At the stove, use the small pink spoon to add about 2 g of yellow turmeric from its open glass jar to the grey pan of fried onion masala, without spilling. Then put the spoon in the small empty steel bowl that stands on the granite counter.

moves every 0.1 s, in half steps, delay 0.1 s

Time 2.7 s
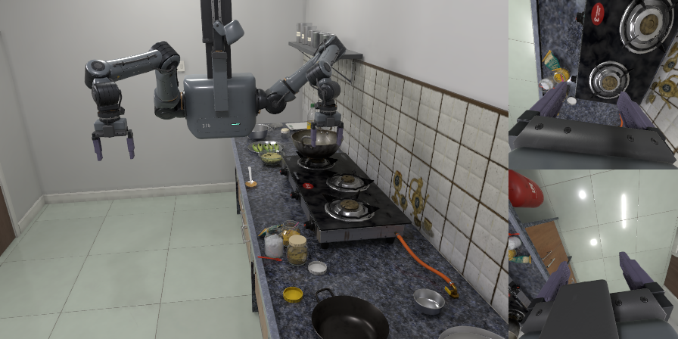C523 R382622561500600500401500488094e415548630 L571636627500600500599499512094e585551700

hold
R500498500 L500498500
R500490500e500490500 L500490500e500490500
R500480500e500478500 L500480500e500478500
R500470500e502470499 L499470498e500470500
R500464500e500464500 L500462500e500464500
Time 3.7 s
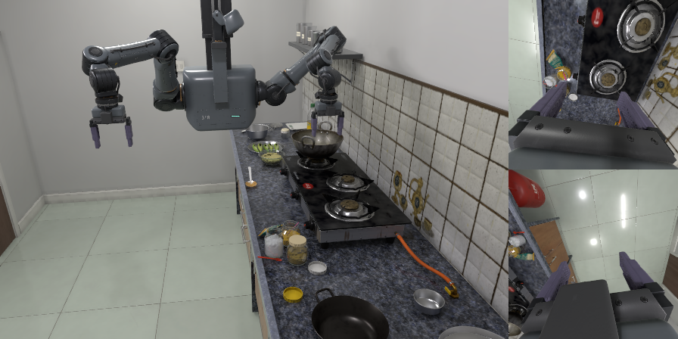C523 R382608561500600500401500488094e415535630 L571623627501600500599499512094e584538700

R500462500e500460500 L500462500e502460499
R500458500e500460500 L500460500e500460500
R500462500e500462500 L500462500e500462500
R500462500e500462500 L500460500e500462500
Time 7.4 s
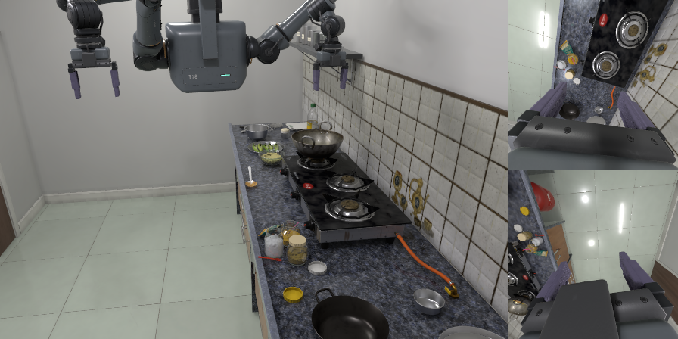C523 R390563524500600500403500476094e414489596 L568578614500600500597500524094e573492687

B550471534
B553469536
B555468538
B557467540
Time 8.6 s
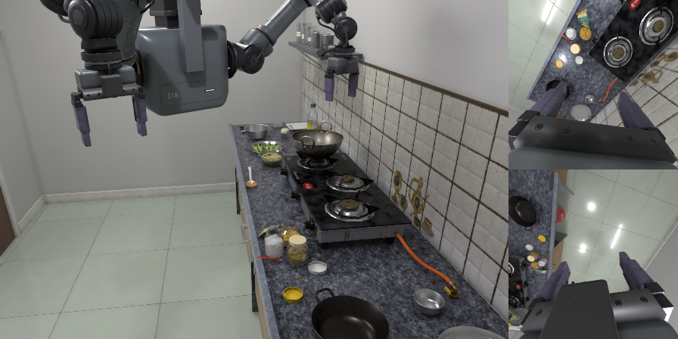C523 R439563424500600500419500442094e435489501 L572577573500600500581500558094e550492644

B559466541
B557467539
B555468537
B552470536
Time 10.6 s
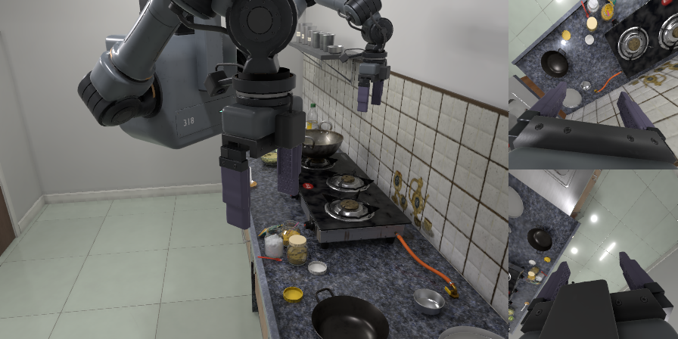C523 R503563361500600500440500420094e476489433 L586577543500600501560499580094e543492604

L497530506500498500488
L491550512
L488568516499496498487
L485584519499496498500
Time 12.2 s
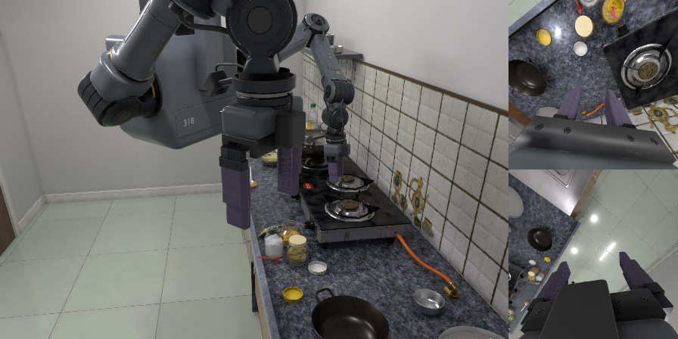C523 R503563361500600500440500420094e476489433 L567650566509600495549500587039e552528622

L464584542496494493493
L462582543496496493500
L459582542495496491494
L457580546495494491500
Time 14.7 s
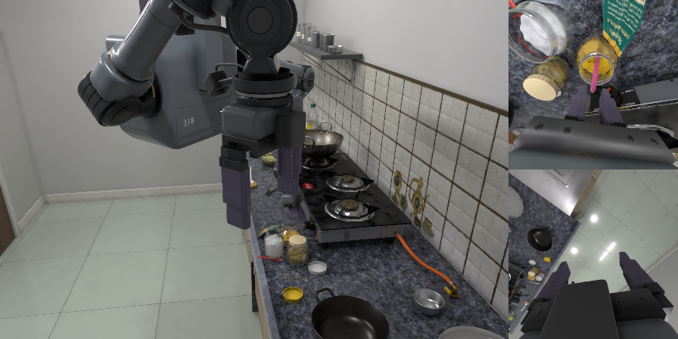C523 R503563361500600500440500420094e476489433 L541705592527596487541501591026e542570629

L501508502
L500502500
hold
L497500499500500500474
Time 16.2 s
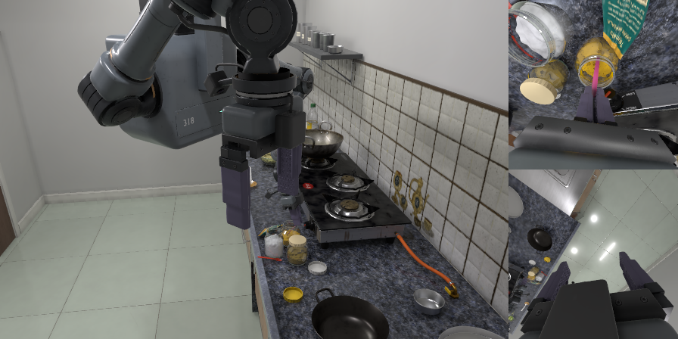C523 R503563361500600500440500420094e476489433 L541706592527595487542500591009e542570629

L498488492499530494500
L498492488501532502500
L499496489507530510500
L500500491513526516500
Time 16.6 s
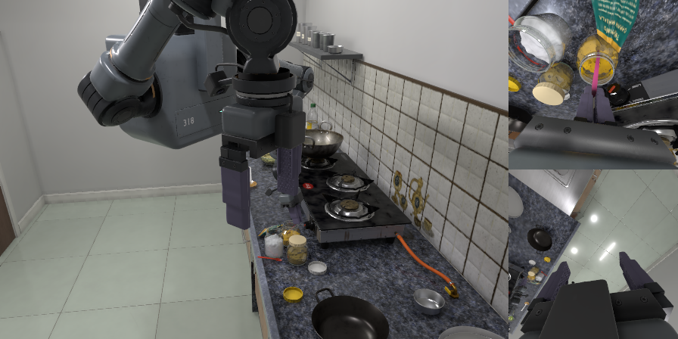C523 R503563361500600500440500420094e476489433 L541704590524595482561500579009e543568629

L501500490516518521500
L506498490519510522500
L509496491520502521500
L508496489520500521500
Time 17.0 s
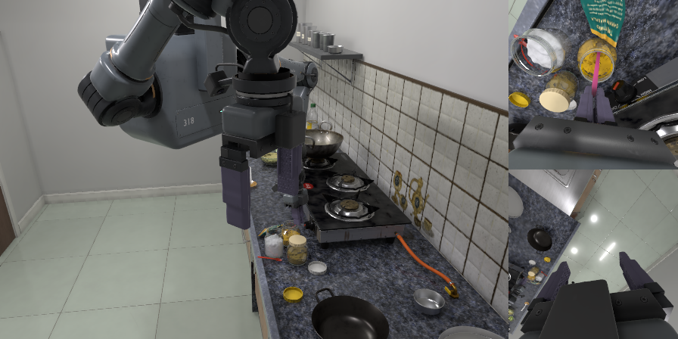C523 R503563361500600500440500420094e476489433 L541703588509599492570500572009e546566627

L510496490519500522500
L512496489519500522500
L516494487519500519500
L515496485517500516500
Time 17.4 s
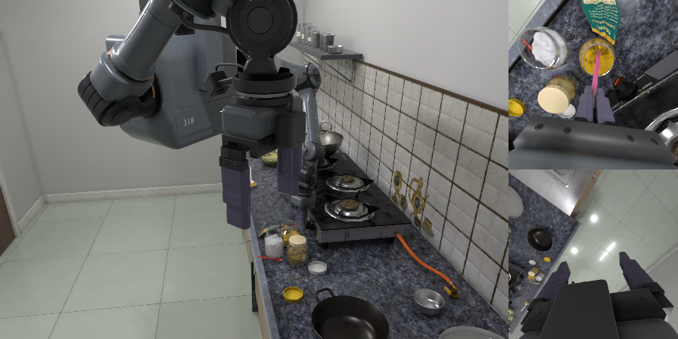C523 R503563361500600500440500420094e476489433 L544702586494600506570500572009e548571624

L515496485515500515500
L513496486513500516500
L514494488515500515500
L509494491515500515500
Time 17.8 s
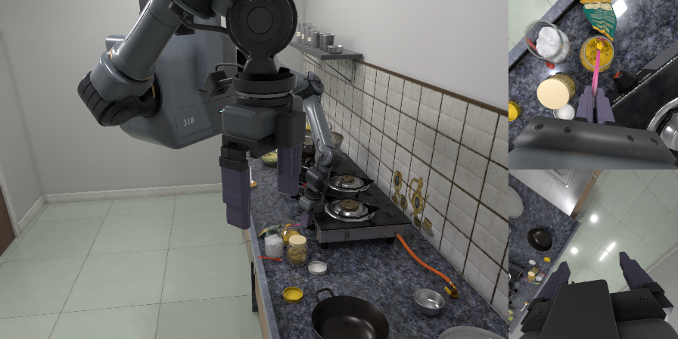C523 R503563361500600500440500420094e476489433 L548701582483597516569500572009e550580619

L507490492512500514500
L506484494510500510500
L505478497508502507500
L504472500506502506500
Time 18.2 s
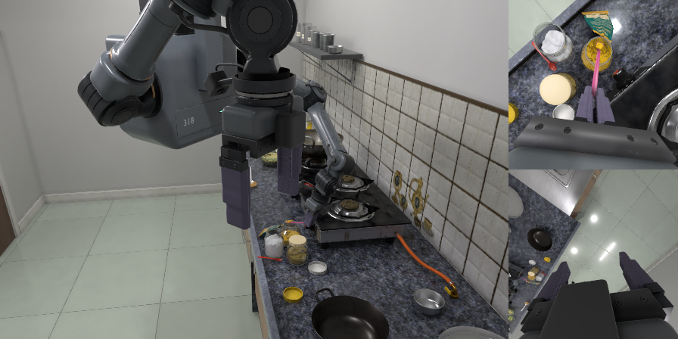C523 R503563361500600500440500420094e476489433 L549698581474593525570500572009e552584615

L508468502502508504500
L513464507500516500500
L515462510500522500500
L517462514501522502500
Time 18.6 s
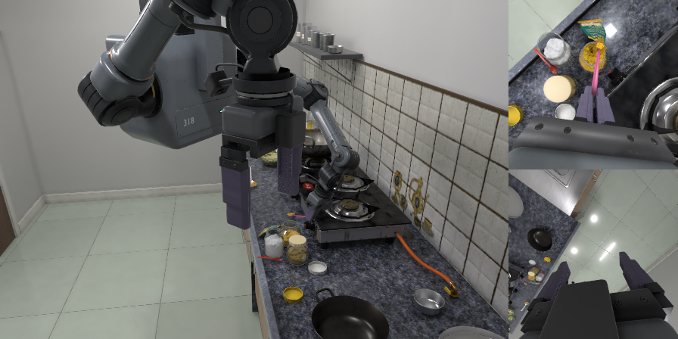C523 R503563361500600500440500420094e476489433 L551691582475593528576500566009e553580616

L518464517503522501500
L518466520503524501500
L516474516501518502500
L511484512501512502500
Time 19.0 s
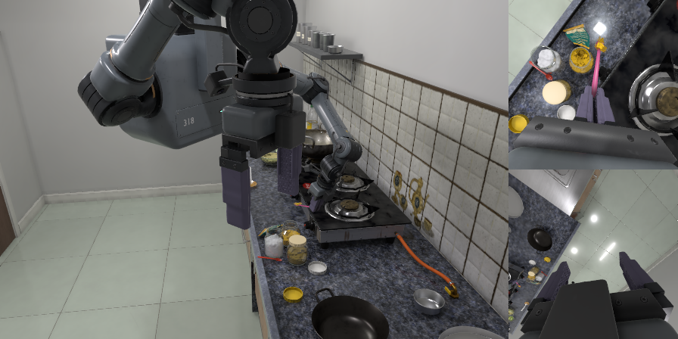C523 R503563361500600500440500420094e476489433 L555683585480592534586500551009e554575617

hold
L501498502
hold
hold
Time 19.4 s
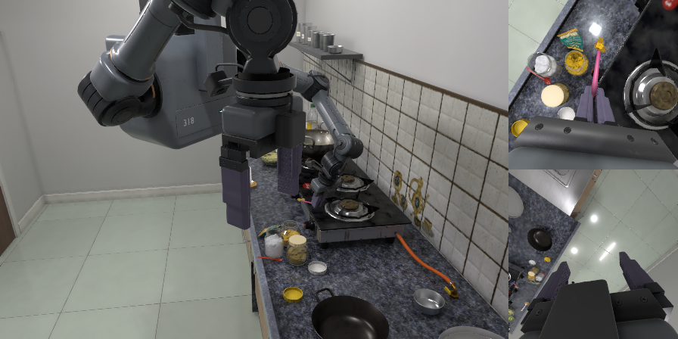C523 R503563361500600500440500420094e476489433 L556682586480592535588501548009e554574618

hold
L500492509502502499500
L502482521503504501500
L507470537506504503500
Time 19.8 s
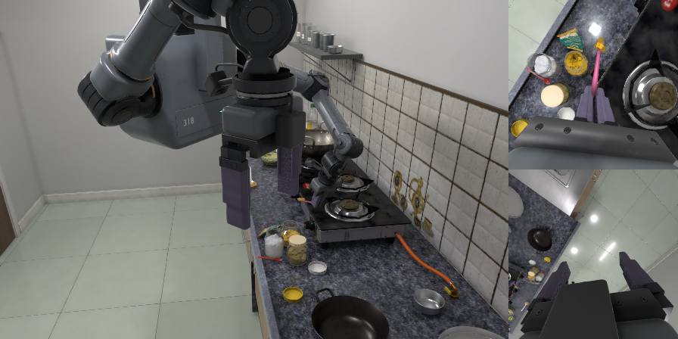C523 R503563361500600500440500420094e476489433 L556680588481592535588500547009e554572619

L510458552506506503500
L512452560506508503500
L512448569509508504500
L511448571509508504500
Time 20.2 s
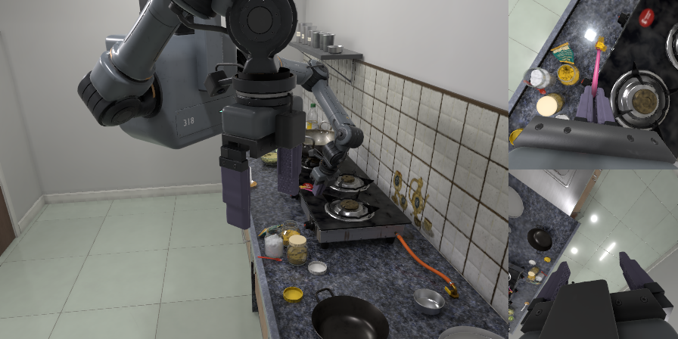C523 R503563361500600500440500420094e476489433 L559671600481589541590500543009e553561623

L513450575506508503500
L514454577505510502500
L513454579503510501500
L513454584501510502500
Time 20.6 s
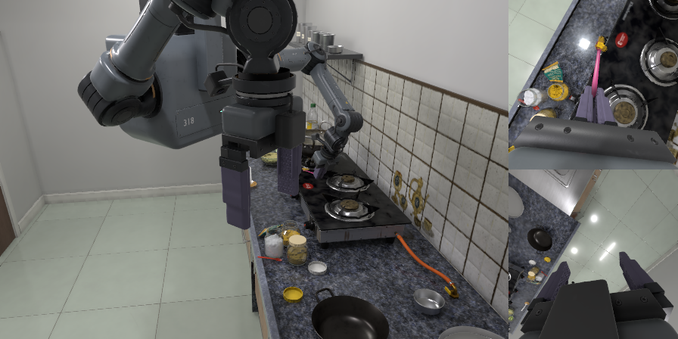C523 R503563361500600500440500420094e476489433 L562660616482587547593500536009e550544626

L514452588500510500500
L515452590499510498500
L515454590500510500500
L515458592500512500500e470440500
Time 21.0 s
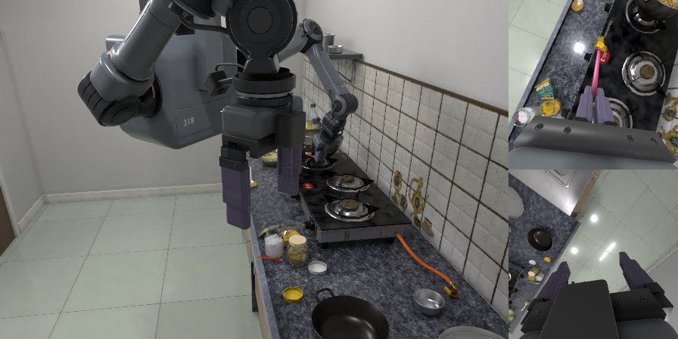C523 R503563361500600500440500420094e476489433 L565650636486587548596500529009e545525626

L515464594500512500500
L514474597500512500500
L516482601501512497500
L514490602501512497500
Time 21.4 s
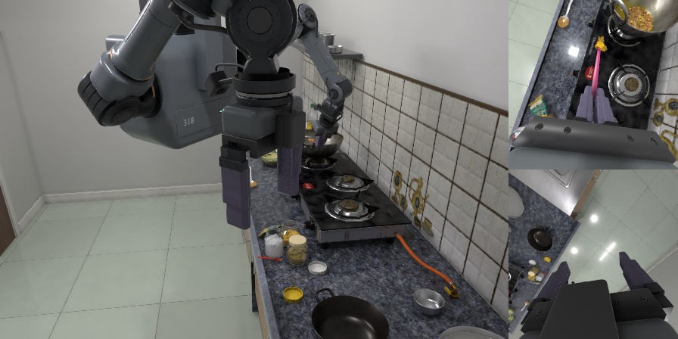C523 R503563361500600500440500420094e476489433 L568643657490587549598500520009e540517626

L514496602500514500500
L512500603500516500500
L512502603500514500500
L514502602502514499500
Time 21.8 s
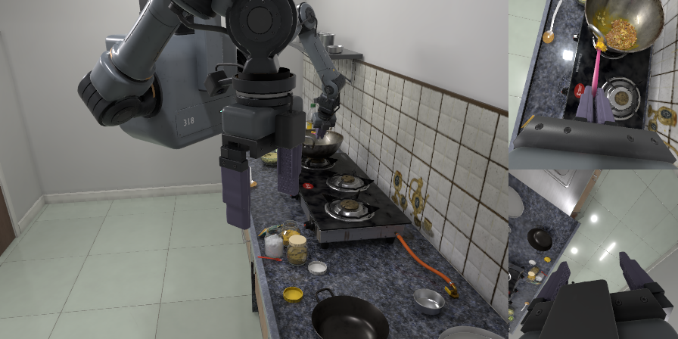C523 R503563361500600500440500420094e476489433 L571642680495587550599500510009e541518627

L516502601502512499500
L515502592499508498500
L519502581498504496500
L522500566490496490500
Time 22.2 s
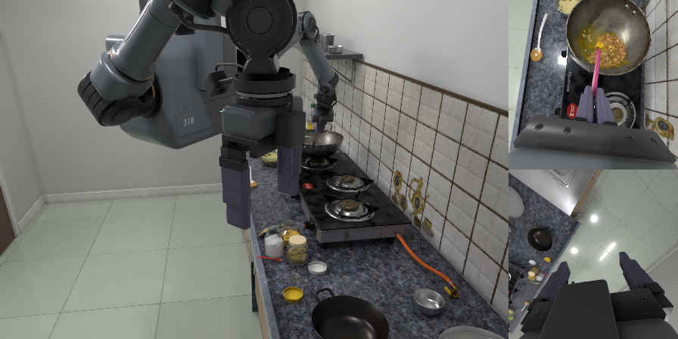C523 R503563361500600500440500420094e476489433 L575642701499587550600500503009e543526629

L523496551480488484500
L521490543477484478500
L520492537476482477500
L517494532479480477500
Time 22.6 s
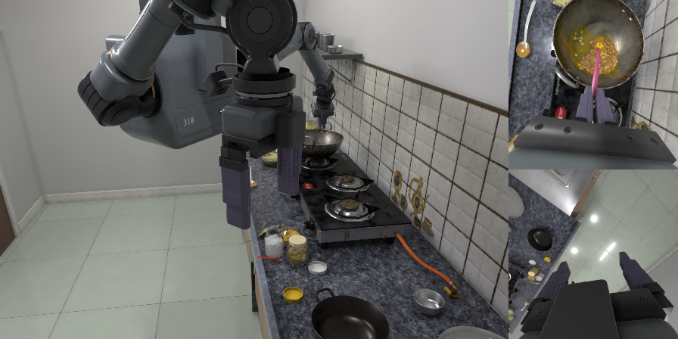C523 R503563361500600500440500420094e476489433 L580641712507593537598488513009e541534632

L517496527480480476500
L514496522483478477500
L512496518486478478500
L510498515488478477500
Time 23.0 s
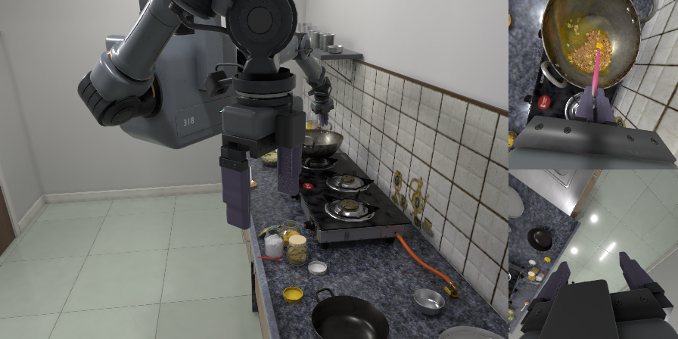C523 R503563361500600500440500420094e476489433 L583640718518595525592475531009e536543636

L508502511489476476500
L507504510494474476500
L508502511494472476500e461508516
L510502510496472475500e456510519
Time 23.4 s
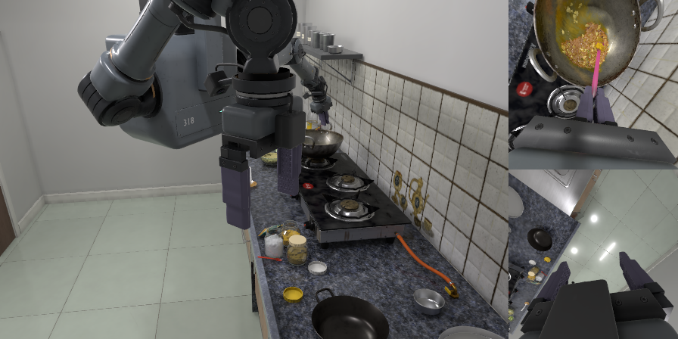C523 R503563361500600500440500420094e476489433 L586641720531592523578462549009e529546639

L507504510497472477500
L507504508498472479500
L507502510499470478500
L506502511499470478500
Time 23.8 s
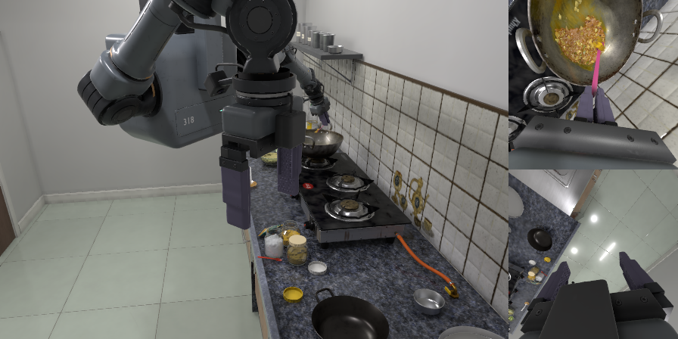C523 R503563361500600500440500420094e477489433 L587641722541587528558451565009e522547642

L507504510499470478500
L507504508501470477500
L505504509502470478500
L505504509503470480500
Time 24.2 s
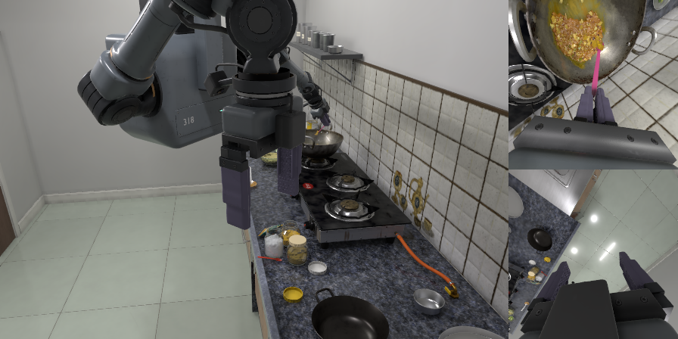C523 R503563361500600500440500420094e477489433 L589642724548579539532443576009e516549643

L507504508505470479500
L505504509506468481500
L505504509506468481500
L507504508506470481500
